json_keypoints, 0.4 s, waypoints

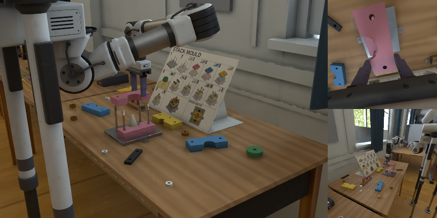R 565 227 164, 0 0 -100, 0 100 0, 54. Base. Camera -112 -931 564, 53 78 -33, 82 -57 -2
{"arm": {"points": [564.6, 226.7, 283.9, 565.2, 189.9, 163.8, 565.1, 264.3, 164.1]}, "base": [0.0, 0.0, 0.000]}

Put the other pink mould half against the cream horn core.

{"arm": {"points": [565.3, 249.3, 275.7, 565.0, 218.4, 155.4, 564.4, 282.8, 156.1]}, "base": [-0.1, 0.2, 0.000]}
